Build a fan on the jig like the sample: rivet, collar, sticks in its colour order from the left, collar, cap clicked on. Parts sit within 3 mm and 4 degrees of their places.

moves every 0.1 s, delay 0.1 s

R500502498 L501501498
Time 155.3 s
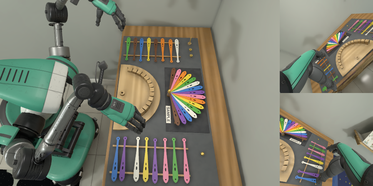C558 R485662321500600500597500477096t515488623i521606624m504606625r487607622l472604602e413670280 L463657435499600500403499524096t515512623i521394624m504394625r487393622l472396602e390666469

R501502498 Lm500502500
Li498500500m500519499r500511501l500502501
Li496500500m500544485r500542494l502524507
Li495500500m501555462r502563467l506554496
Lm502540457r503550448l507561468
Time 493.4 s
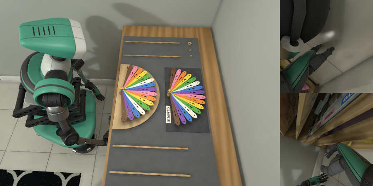C558 R443868417468506595590534528033t515523625i524571625m506570626r490540566l479539560e391790352 L396925520545558568493427568070t578439601i530359599m505348602r478355598l451376582e376794495

Lt441580500i494506505m500519504r508513506l513499501
Lt458544490i497503502r505514505l509500501
Lt480518489i496503501m502505500r502502498l508500500
Lt493507493i496504501m502502500r501499498
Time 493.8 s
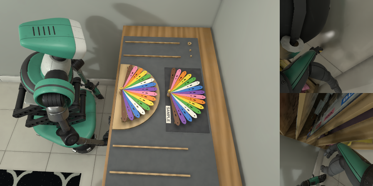C558 R443868417468506595590534528033t515523625i524571625m506570626r490540566l479539560e391790352 L396925520545558568493427568096t520532612i524368607m503370608r487371607l465375584e376794495

Li495503500r500498498
Li495501500m503499499
Li494501500
Lm504499499
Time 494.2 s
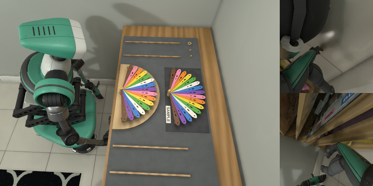C558 R443868417468506595590534528033t515523625i524571625m506570626r490540566l479539560e391790352 L396925520545558568493427568096t515536607i523371607m502371608r487369604l469375583e376794495

Lm505499500
L499499500i494500500m505499500e485499508
L500497501i493500500m506498500e475497514
L500495503
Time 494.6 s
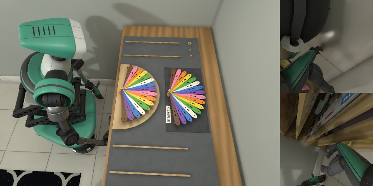C558 R443868417468506595590534528033t515523625i524571625m506570626r490540566l479539560e391790352 L396925520545558568493427568096t515536607i523370607m502370608r487369604l469375583e371794498

L502495502m507499500
Li492501500
Li492501501m508500501
Li491502501
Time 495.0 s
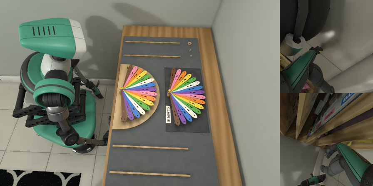C558 R443868417468506595590534528033t515523625i524571625m506570626r490540566l479539560e391790352 L397923521545558568493427568096t515536607i523370607m502369608r487369604l469375583e366793500

Lm509500500
hold
Li490502500m510500499
hold
